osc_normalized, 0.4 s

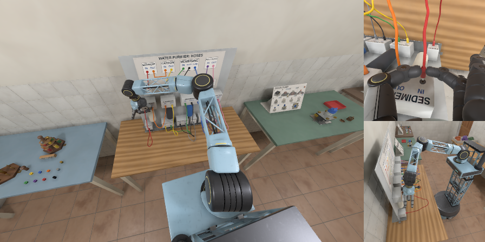R 784 285 1161, 15 -13 -98, 8 99 -12, 7, tips 0 -18 158, 30 108 170, 0 13 160, -30 94 176. Base. Head -16 50. Camera 14 182 1894, 62 -18 -77, -28 -96 0

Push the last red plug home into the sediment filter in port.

[0.043, -0.008, -0.035, -0.014, -0.115, 0.026, 1.00, 0.000, 0.000, 0.000, 0.000, 0.000, 0.000, 0.000, 0.000, 0.000, 0.000, 0.000, 0.000, 0.000, 0.000, 0.000, 0.000, 0.000]
